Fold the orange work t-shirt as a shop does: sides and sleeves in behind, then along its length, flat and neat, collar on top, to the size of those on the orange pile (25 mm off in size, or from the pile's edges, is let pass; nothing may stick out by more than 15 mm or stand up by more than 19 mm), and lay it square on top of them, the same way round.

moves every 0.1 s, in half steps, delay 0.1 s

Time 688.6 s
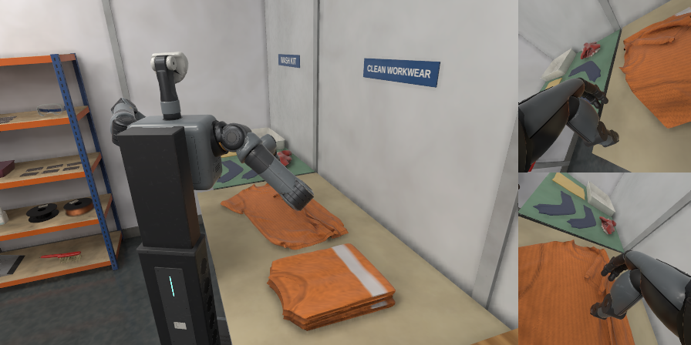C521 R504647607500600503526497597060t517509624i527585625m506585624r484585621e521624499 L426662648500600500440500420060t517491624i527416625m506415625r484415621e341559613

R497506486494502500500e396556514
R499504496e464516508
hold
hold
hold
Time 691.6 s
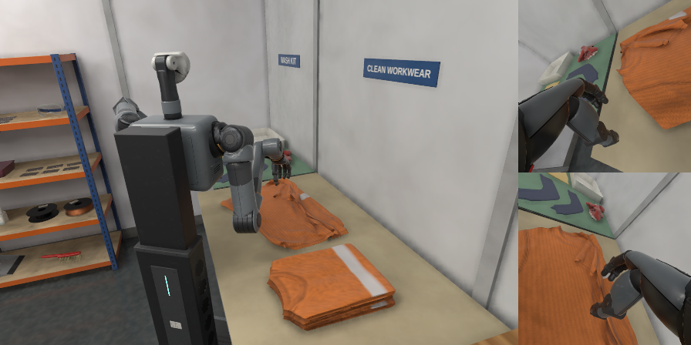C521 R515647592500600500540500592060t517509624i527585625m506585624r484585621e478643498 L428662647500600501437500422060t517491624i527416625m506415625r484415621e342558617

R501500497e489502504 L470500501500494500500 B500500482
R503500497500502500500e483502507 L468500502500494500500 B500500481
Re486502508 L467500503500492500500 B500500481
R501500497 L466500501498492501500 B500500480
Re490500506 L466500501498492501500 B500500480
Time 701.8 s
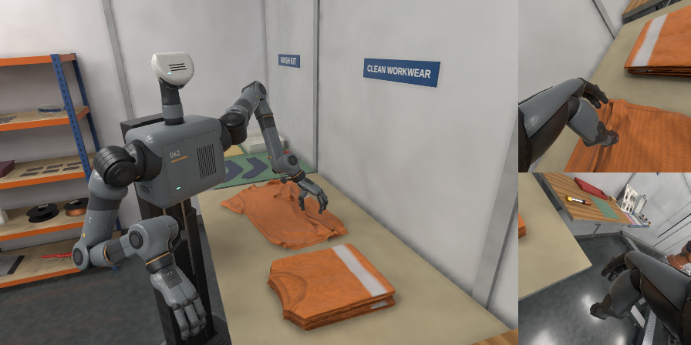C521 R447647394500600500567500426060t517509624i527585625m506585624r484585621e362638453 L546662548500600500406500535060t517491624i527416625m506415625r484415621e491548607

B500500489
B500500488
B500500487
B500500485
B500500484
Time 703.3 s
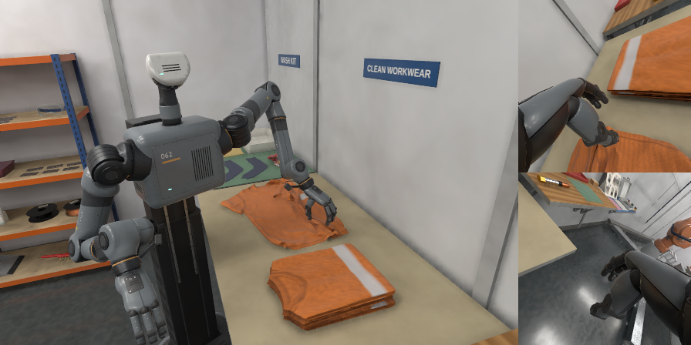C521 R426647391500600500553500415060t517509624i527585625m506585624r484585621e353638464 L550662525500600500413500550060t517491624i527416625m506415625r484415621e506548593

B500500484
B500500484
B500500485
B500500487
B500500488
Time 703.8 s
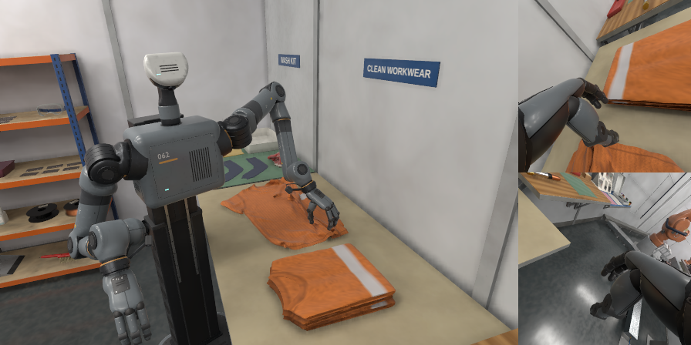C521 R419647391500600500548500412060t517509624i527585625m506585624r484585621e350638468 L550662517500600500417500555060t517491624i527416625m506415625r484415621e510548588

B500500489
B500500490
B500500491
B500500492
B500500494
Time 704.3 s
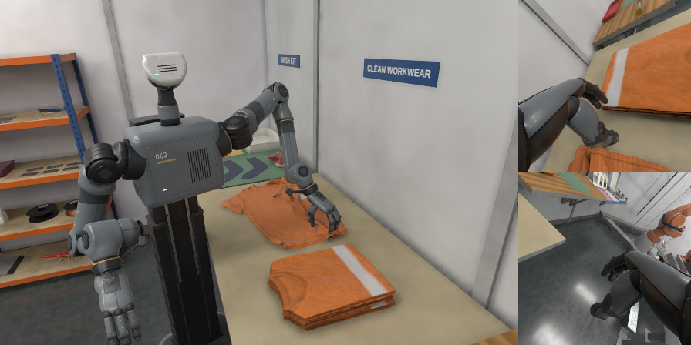C521 R413647391500600500544500410060t517509624i527585625m506585624r484585621e348638471 L550662512500600500419500559060t517491624i527416625m506415625r484415621e513548583

B500500495
hold
hold
hold
hold
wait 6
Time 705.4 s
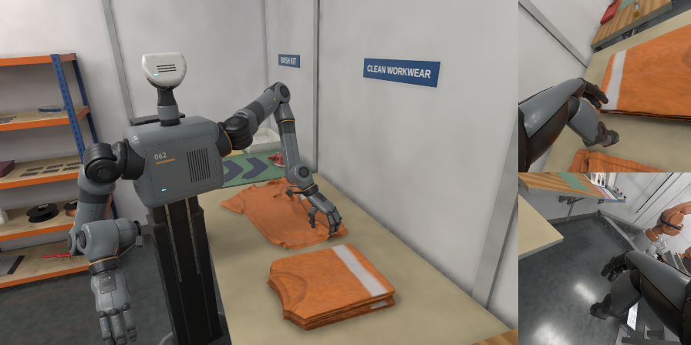C521 R412647391500600500543500410060t517509624i527585625m506585624r484585621e347638472 L550662510500600500420500560060t517491624i527416625m506415625r484415621e514548582

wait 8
B499500500
B491500500
B477500500
B463500499
B452500499
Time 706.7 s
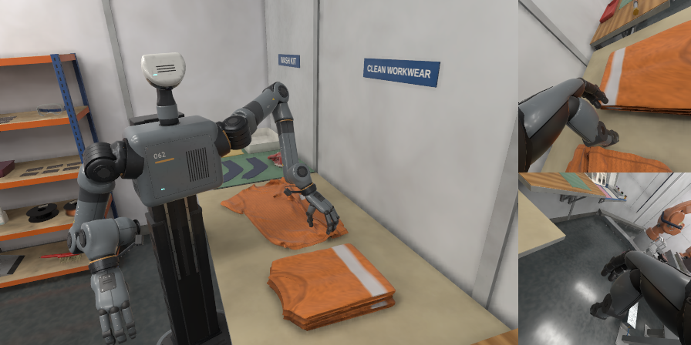C521 R408648397500600501543501410060t517509624i527585625m506585624r484585621e343638479 L546662517500600500420500560060t517491624i527416625m506415625r484415621e509548590

B445500499
B442500500
B444500499
B451500499
B462500499
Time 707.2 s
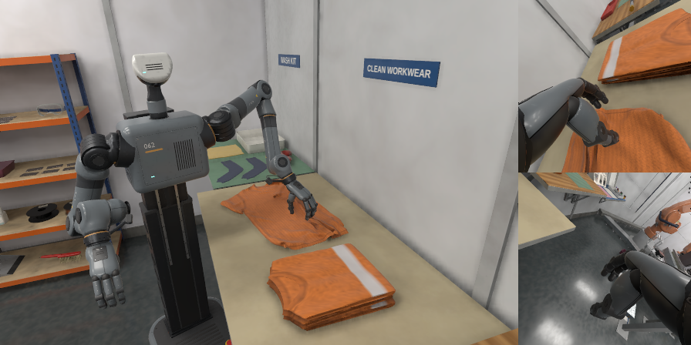C521 R392647422500600500543500410060t517509624i527585625m506585624r484585621e330638500 L531662541500600500420501560060t517491624i527416625m506415625r484415621e497548611

B475500500
B489500501
B498500507
B501500519
Re520508507 B501500534
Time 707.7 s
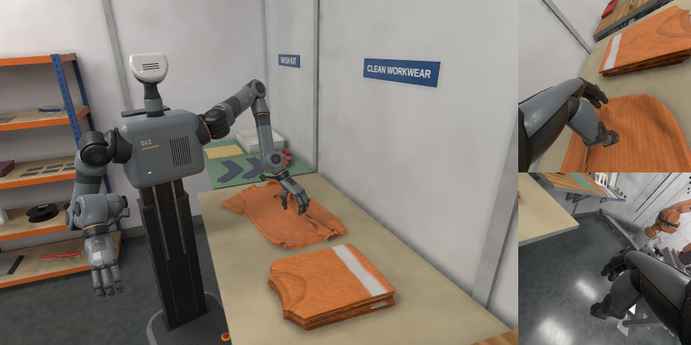C521 R391647429500600500545500411060t517509624i527585625m506585624r484585621e324638509 L527662550500600500419500558060t517491624i527416625m506415625r484415621e489548623

R500498504 L499500507 B500500547
R500496506 B500500557
Re493498494 B500500565
R504502499 B500500571
R503502497 L499498498 B500500574
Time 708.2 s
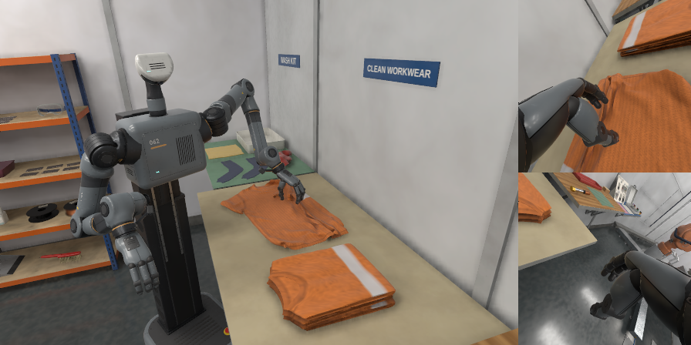C521 R414647431500600500561500421060t517509624i527585625m506585624r484585621e334639499 L525662577500600500409500542060t517491624i527416625m506415625r484415621e476548637

B500500575
B500500574
B500500570
B500500563
L501500497 B500500553
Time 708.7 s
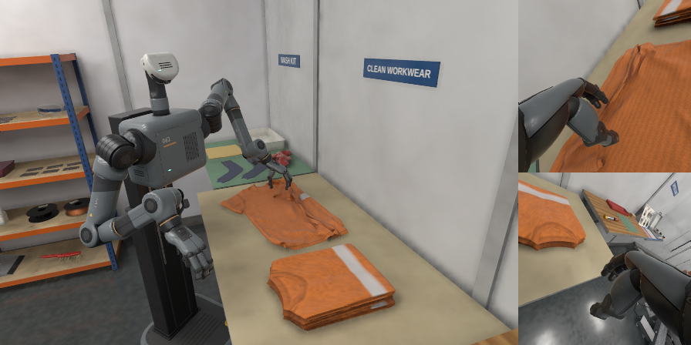C521 R447647441500600500580500440060t517509624i527585625m506585624r484585621e352639484 L513662612500600500401500516060t517491624i527416625m506415625r484415621e450548657

B500500542
R497500499 B500500529
R497500499 B500500516
R497500497e490492491 L501500497
Re492494490
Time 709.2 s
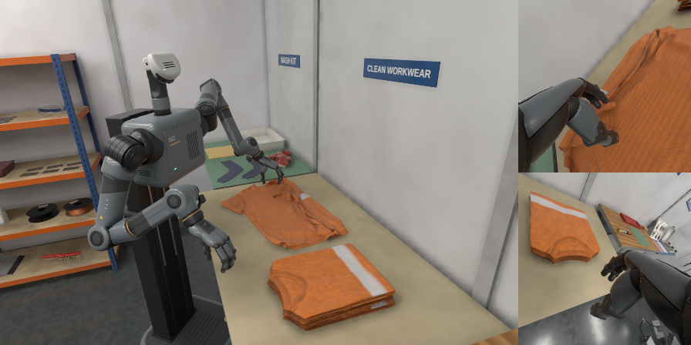C521 R460647448500600500587500450060t517509624i527585625m506585624r484585621e361639478 L506662625500600500400500504060t517491624i527416625m506415625r484415621e435548664

hold
hold
hold
R501500502
hold
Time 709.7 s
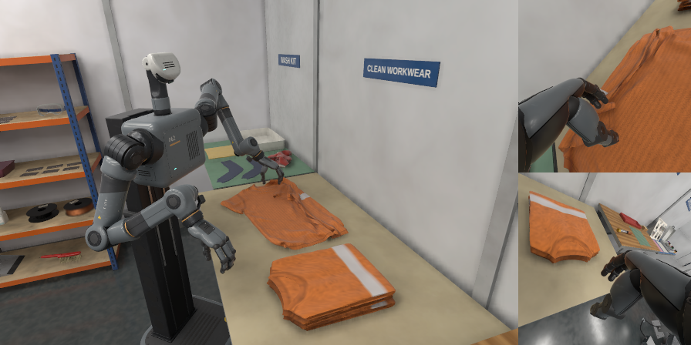C521 R460647448500600500587500450060t517509624i527585625m506585624r484585621e361638478 L506662625500600500400500504060t517491624i527416625m506415625r484415621e435548664

hold
R509500516500494500500e514510518 L514500481500498500500t500497500i500501500m500502500r500502500
R517500536500488500500e527518534 L528500463500496500500t500495500i500504500m500505500r500505500e559498498
R524500549500486500500e527516530 L536500451501496497500e579498494
R529500555500484500500e520508513 L540502443501496497500t500497500i500501500m500501500e584504490
R529502562500480500500e518504501 L545500435499494498500t500491499i500504499m500502499e587514486
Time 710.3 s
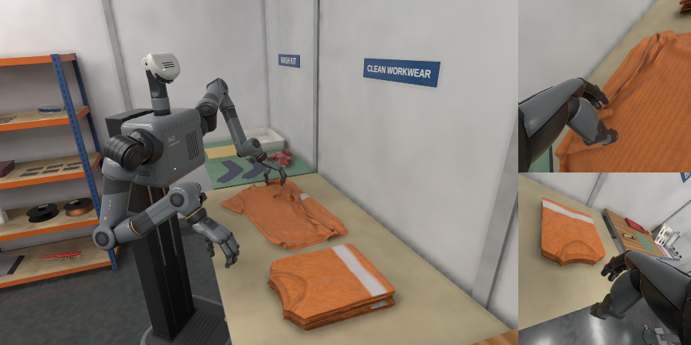C521 R464647456500600500591500458060t517509624i527585625m506585624r484585621e366641484 L512662616501600500400501501052t517487624i527419625m506419625r484419621e450549662

R531504565500478500500 L549500429499494498500t500499500i500501500
R532506569500478500500 L551502423501494497500t500502500m500501500
R536508574500476500500 L557504421501494497500
R539514577503474501500 L560508420501492497500
R541516576502474499500 L562508417501492497500
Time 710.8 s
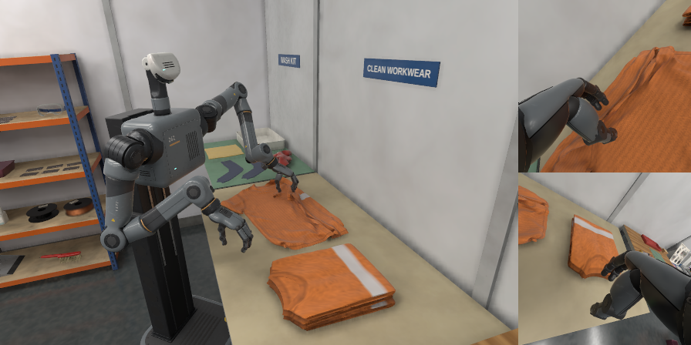C521 R473649475500600499598500478060t517509624i527585625m506585624r484585621e372643482 L526663596503600500400503495050t517486624i527420625m506420625r484419621e474557655

R541518576500474500500 L561508415501494497500
R539522577500474500500 L563508414500494496500
R541526576502474499500 L563510416502492495500e574532427
R541530574502474499500 L562514419501492497500e569526419
R541532570502476499500 L561514422501494497500
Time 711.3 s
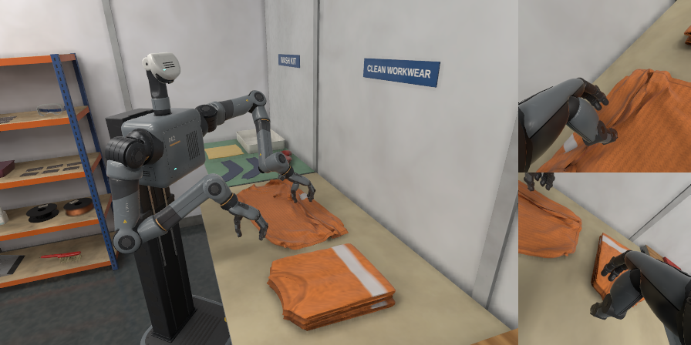C521 R483654494500600500600500500060t517509624i527585625m506585624r484585621e380644482 L542665575505600501401505488050t517486623i527420625m506420625r484419621e492564641

R539536564502476499500 L557514423500494496500
R535540559502476499500 L555516428500494496500
R532540554499478498500 L552516432500494496500
R532540547499480498500 L548516438501494497500e526526429
R530538542502482499500e530496490 L544516443499494498500e519522434
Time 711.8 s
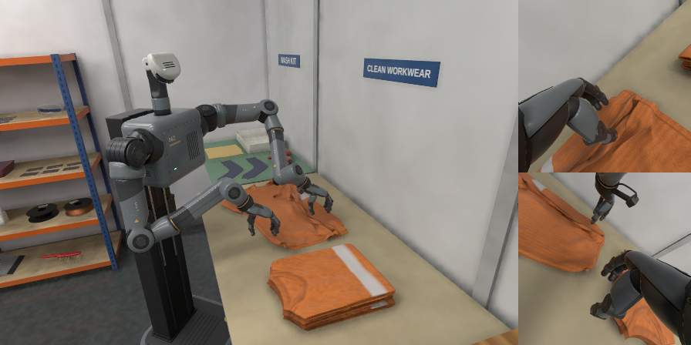C521 R494666513500600499597500525060t517509624i527585625m506585624r484585621e392644482 L559670553507600502402507482050t517486623i527420625m506420625r484419621e506574616

R525536535502484499500e528492474 L539512452499496496500e514520443
R517532526502488499500e523494478 L531512459
R508518514502494499500 L516506476499498498500
hold
L499498503
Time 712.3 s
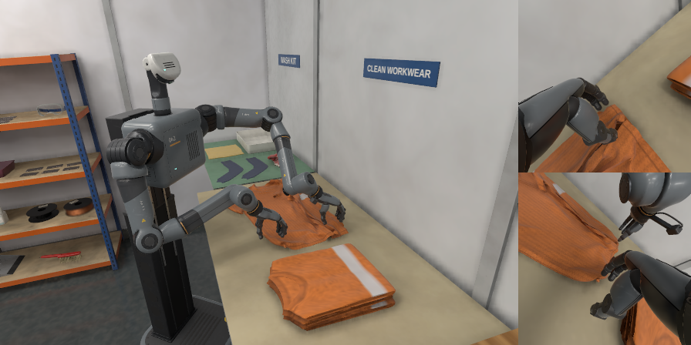C521 R499673520500600500594500535060t517509624i527585625m506585624r484585621e397643479 L567673542508600502403508478050t517486623i527420625m506420625r484419621e508578606

L499500503
hold
hold
R501500497
R501500497 L500502500
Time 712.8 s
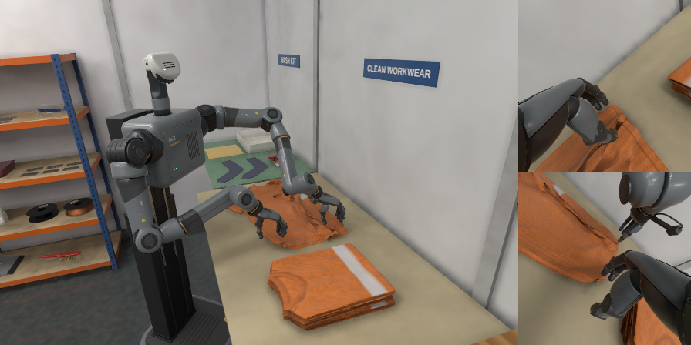C521 R499673520500600500594500535060t517509624i527585625m506585624r484585621e396643479 L567673543508600502403509478050t517486623i527420625m506420625r484419621e508578606

hold
hold
hold
R501504508500498500500t500507500i499494500m500495500r501494500 L505500502501500502500t500494500i499506500m500506500r501506500
R500508517499496498500t500512500i499489500m500489500r501489500 L511502506500498504500t500489500i499511500m500511500r501511500
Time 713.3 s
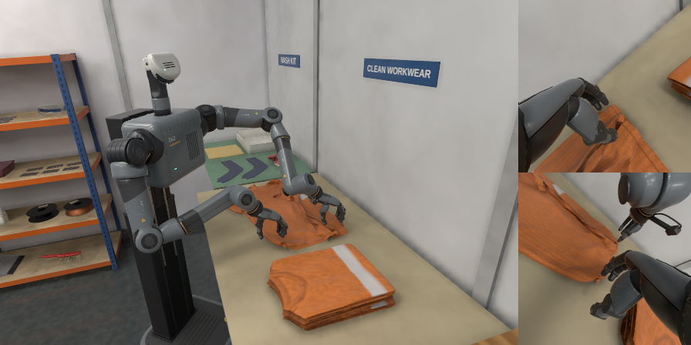C521 R499674520500600500594500535057t517510624i527583625m506584624r484584621e397643479 L568674543508600502403508478047t517485624i526421625m506421625r485421621e508578606

R503510525501494497500t500507500i499492500m500492500r501492500 L515506509498496505500t500488500i499512500m500512500r501513499
R503512529501492497500t500505500i500498500m500499500r500495500 L513510512499496507500t500499500i500502500m500501500r501506499
R504514531501492497500t500500499i500498500m500498500 L515510511499496507500t501493499i500505499m500502499r500504500
R503516529501492497500t500503500i500496500m500496500r500497500 L517512510499496507500t500498500i500503500m500503500
R504520531501492497500t500502500i500498500m500499500e510496494 L517516510499496507500t500497500
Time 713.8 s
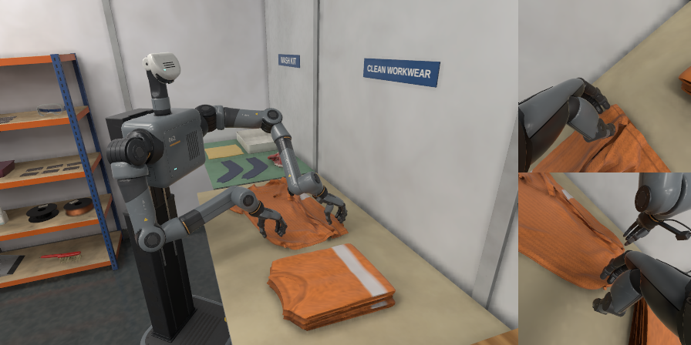C521 R500677527502600501591498541040t517518623i526575625m506576625r485574621e398644480 L571676545502600501403502475027t517474623i525432625m506430624r486433621e508579606

R503524529501492497500t501510498i500495499m500498499e516492481 L515518509497496508500t500497500i500503500m500501500
R502528525501492497500t500499500i500499500m500499500e511494485 L512520508497498508500t501489497i499507498m500503499
R502530521503492497500t500505500i500496500m500497500 L509522507499496509500t500499500i500500499m500501500
R500530517503492497500t499497501i500501501m500499501 L507520506499496507500t499503501i500497501
R499528513501494497500i500501500 L503518503499498507500i500496501
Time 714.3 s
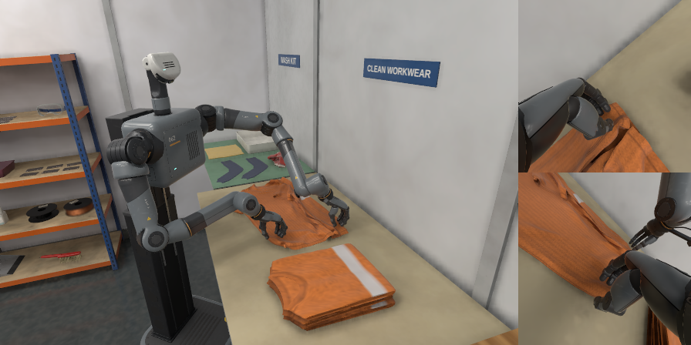C521 R501685534505600503587495548031t517524623i526570625m506572624r485572621e401642478 L574682548494600498404493471019t517470623i525435624m506434624r486434621e507583603

R500526506501494497500 L501516504498498505500
R500522504t500499500 L501514502500498504500
L500510500499498503500
hold
R500500500 L500498500
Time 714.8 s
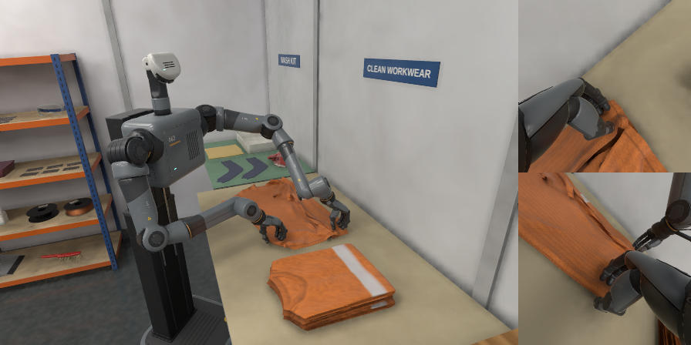C521 R501689536506600503586494551034t517521624i526572624m506572625r485572621e401643478 L575685548490599497405489470022t517472624i525434625m506434625r486434621e507585601

hold
hold
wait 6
R498502501
L500502500
R500502500
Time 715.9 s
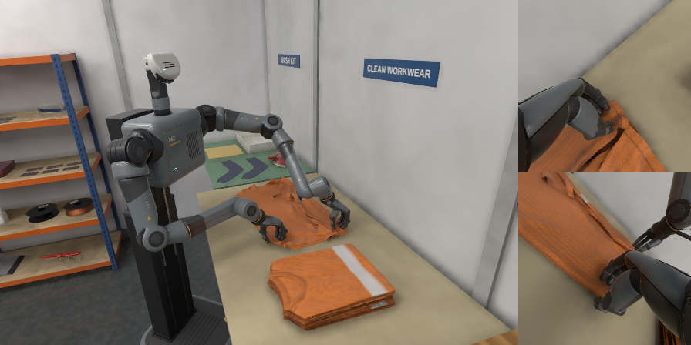C521 R501690536506600503586494551034t517521624i526572624m506572625r485572621e401643479 L575685548490599497405490470022t517472624i525434625m506434625r486434621e507585601

hold
L498502501
R500502500
hold
L500500500
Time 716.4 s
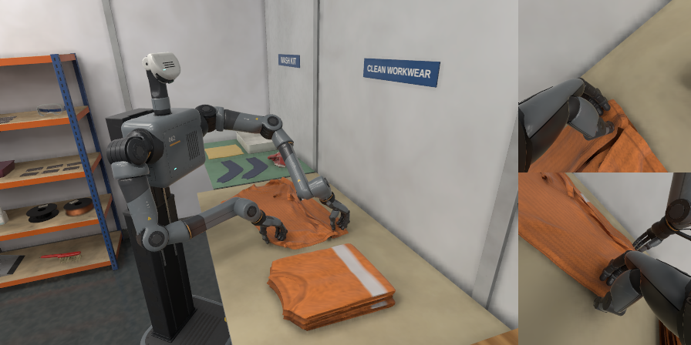C521 R501690536506600503586494551034t517521624i526572624m506572625r485572621e401643479 L575686548490599497405490470022t517472624i525434625m506434625r486434621e507585601

hold
R500502500 L499502498
hold
L500502500
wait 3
R500502500
hold
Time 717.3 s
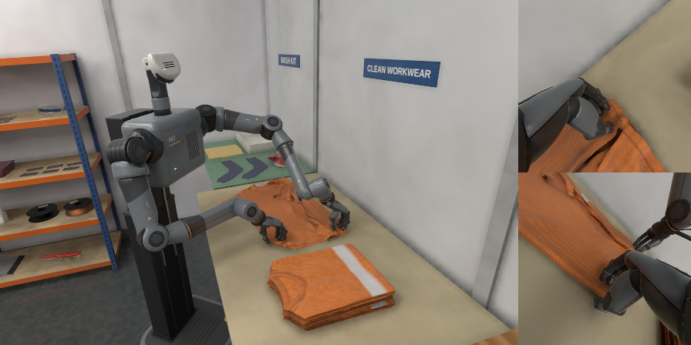C521 R501690536506600503586494551034t517521624i526572624m506572625r485572621e401643479 L574686548490599497405490470022t517472624i525434625m506434625r486434621e507586601

L500502500
R500502500
R500504500
R500500500
hold
R500500500 L500500500
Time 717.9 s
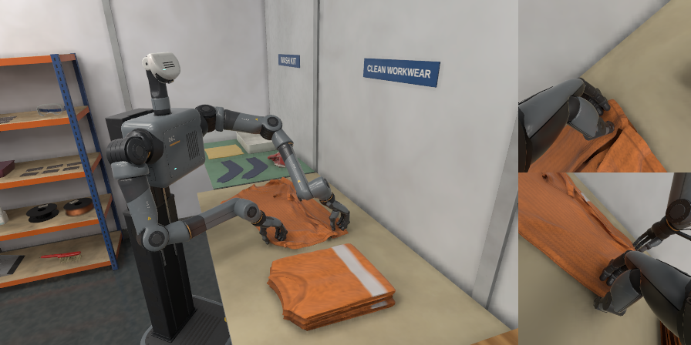C521 R501691536506600503586494551034t517521623i526572624m506572625r485572621e401643479 L574686548490599497405490470022t517472624i525434625m506434625r486434621e507586601

hold
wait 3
L500502500
L500504500
L500504500
L500504500
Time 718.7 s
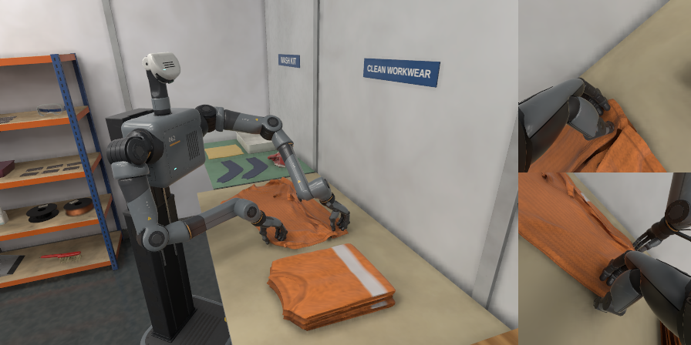C521 R501691536506600503586494551034t517521623i526572624m506572625r485572621e401643479 L575687548490599497405490470022t517472624i525434625m506434625r486434621e507586601

L500506500
hold
L497504499
L497506499
hold
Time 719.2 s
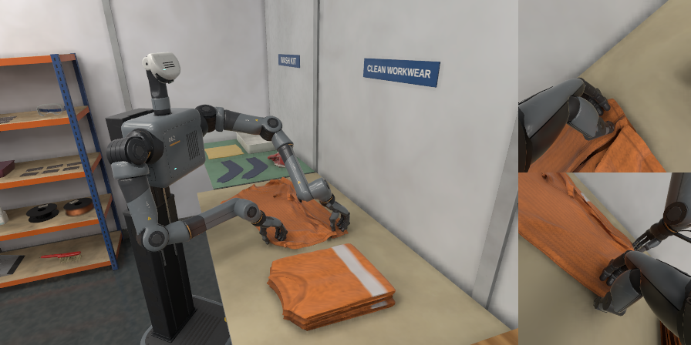C521 R501691536506600503586494551034t517521623i526572624m506572625r485572621e401643479 L575688548490599497405490470022t517472624i525434625m506434624r486434621e507587600

L500498500m500499500
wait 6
L500502500
R500502500
hold
hold
R500504500
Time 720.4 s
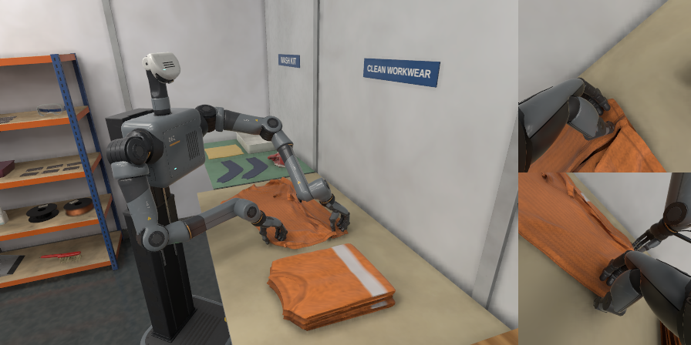C521 R501691536506600503586494551034t517521623i526572624m506572625r485572621e401643479 L574688548490599497405490470022t517473624i525434625m506434625r486434621e507587601

Lm500500501
R500502500 L500502500
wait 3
Lm500499500
hold
hold
Rt500504500i500497500m500495499r500496500
Rt500505500i500496500m500494499r500495500
R500500500i500496500m500495500r500495500 Li500499501m500499500
Rt500504500i500496500m500496500r500495500
R500500500499500503500t500504500i500496500m500496500r500495500
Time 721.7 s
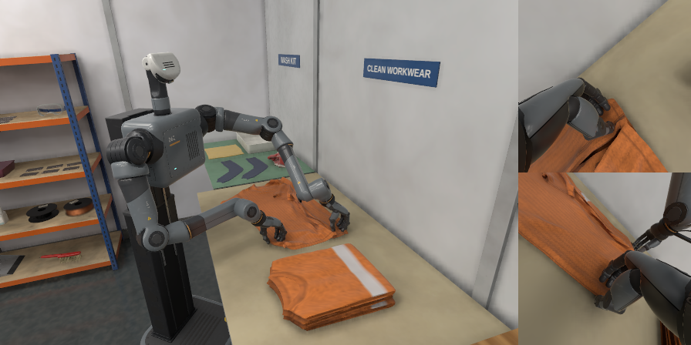C521 R501691536505600503586494551025t517526623i525568624m506567625r486567621e401643479 L574688548490599497405490470022t517473624i525434625m506434625r486434621e507587601

Ri500496500m500495500r500495500
Rt500504500i500496500m500495500r500495500
R503502501t500504500i500496500m500495500r500495500
Rt500504500i500495500m500495500r500495500 Li500499500
R500502500498500501500t500504500i500495500m500495500r500495500
